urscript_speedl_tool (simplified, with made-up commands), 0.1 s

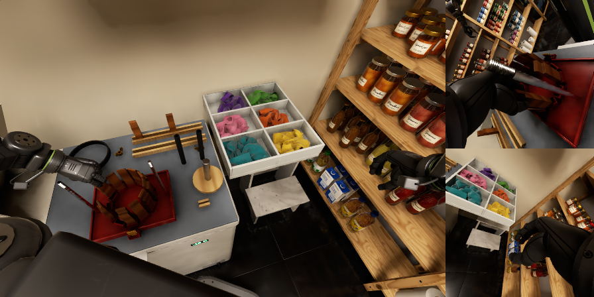R 367 417 232, -1 100 -1, 13 1 99, 26, tips 13 20 105, 19 59 105, 5 59 105, -8 34 56, -18 32 50. L -388 559 300, 7 97 23, -97 2 23, 9, tips 13 -26 104, 20 -48 106, 6 -48 105, -8 -35 47, -18 -35 42. Base. Head 17 52. Camera 719, 0 79 61, 100 0 0

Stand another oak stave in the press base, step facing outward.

right: speedl(in_tool([0.000, 0.000, 0.000, 0.00, 0.00, 0.00]), a=5)
right: rq_move(171)
right: set_thumb([0.000, 0.000, 0.000])
right: set_index([0.000, 0.000, 0.000])
right: set_middle([0.000, 0.000, 0.000])
right: set_ring([0.000, 0.000, 0.000])
right: set_little([0.000, 0.000, 0.000])
left: speedl(in_tool([0.005, -0.001, 0.004, 0.00, 0.00, 0.00]), a=5)
left: rq_move(255)
left: set_thumb([0.000, 0.000, 0.000])
left: set_index([0.000, 0.000, 0.000])
left: set_middle([0.000, 0.000, 0.000])
left: set_ring([0.000, 0.000, 0.000])
left: set_little([0.000, 0.000, 0.000])
set_base([0.000, 0.000, 0.00])
set_head([0.00, 0.00])
